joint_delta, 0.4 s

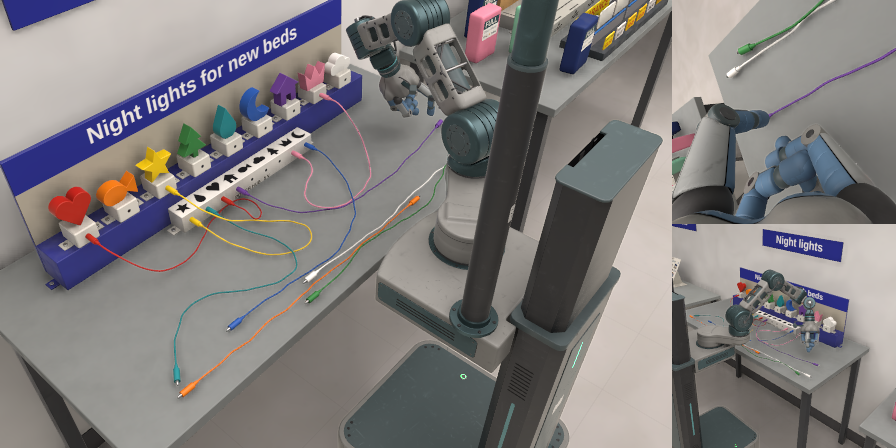R joints 58 -45 41 91 46 53 -71, 463 -383 62, -32 -38 -87, 85 29 -44, 19, tips 0 -39 157, -16 0 127, 0 -2 144, 22 0 96. Torso joints 575. Base. Camera -391 924 1056, 49 -56 -67, -75 -66 0

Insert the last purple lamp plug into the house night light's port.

R483573561429548510470485t500500500i499500500m500492493r501500502 B500500500
